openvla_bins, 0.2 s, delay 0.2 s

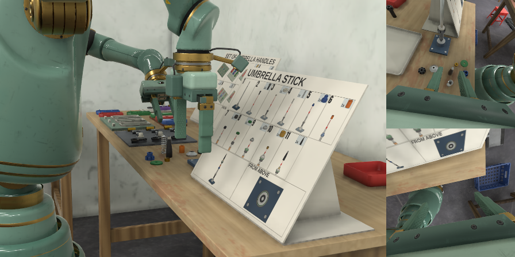R -2 17 894, -1 98 19, 36 19 -91, 110. L -71 -33 1420, 26 81 -53, -93 7 -36, 37. Base. Camera 353, 1 -98 -19

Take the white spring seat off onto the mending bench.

128 128 128 128 128 128 255 152 137 108 128 128 128 86 128 128 128
